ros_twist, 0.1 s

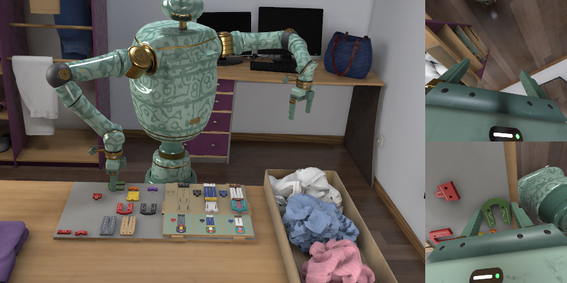R 143 -418 25, 0 0 -100, -76 65 0, 63. L 456 326 239, 0 0 -100, 0 100 0, 110. Base. Camera 1563 -1374 1042, -62 65 -43, 71 71 6

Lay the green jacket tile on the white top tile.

right_twist: {linear: {x: 0.000, y: 0.000, z: 0.000}, angular: {x: 0.00, y: 0.00, z: 0.00}}
right_gripper: {position: 0.051}
left_twist: {linear: {x: 0.000, y: 0.000, z: 0.000}, angular: {x: 0.00, y: 0.00, z: 0.00}}
left_gripper: {position: 0.110}
cmd_vel: {linear: {x: 0.000, y: 0.000}, angular: {z: 0.00}}
